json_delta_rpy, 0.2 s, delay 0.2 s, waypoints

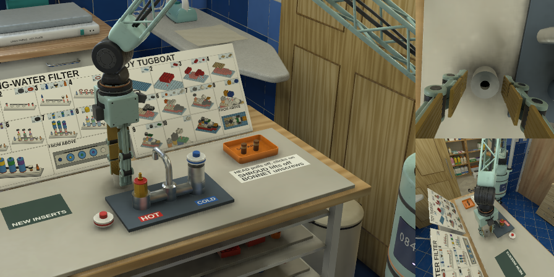R 658 -584 57, 0 0 -100, 1 100 0, 62. Camera 1171 810 886, -44 -78 -44, -87 49 1

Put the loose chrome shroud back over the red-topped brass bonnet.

{"arm": {"position": {"x": 0.1, "y": 0.0, "z": 0.0}, "rotation": {"roll": 0.1, "pitch": 0.1, "yaw": 0.0}, "grip": 0.11}}
